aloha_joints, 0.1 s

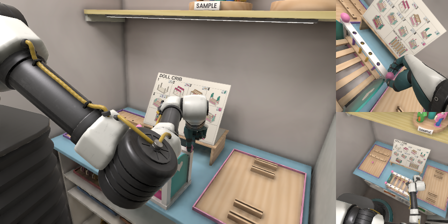R joints -10 57 106 51 -53 8, 425 -444 180, 0 0 -100, 99 13 0, 18, tips 15 30 124, 24 63 125, 6 64 125, -10 40 60, -21 40 54. Torso joints 440. Base. Camera -224 -593 601, 86 32 -40, 36 -93 3
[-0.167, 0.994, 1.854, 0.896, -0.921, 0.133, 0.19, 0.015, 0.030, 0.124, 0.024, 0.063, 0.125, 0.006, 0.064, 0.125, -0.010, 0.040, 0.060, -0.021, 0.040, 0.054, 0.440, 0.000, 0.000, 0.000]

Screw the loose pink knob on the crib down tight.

[-0.140, 0.831, 1.906, 0.483, -1.103, 0.591, 0.04, 0.016, 0.040, 0.122, 0.023, 0.056, 0.123, 0.006, 0.057, 0.123, -0.010, 0.040, 0.058, -0.021, 0.040, 0.052, 0.440, 0.000, 0.000, 0.000]
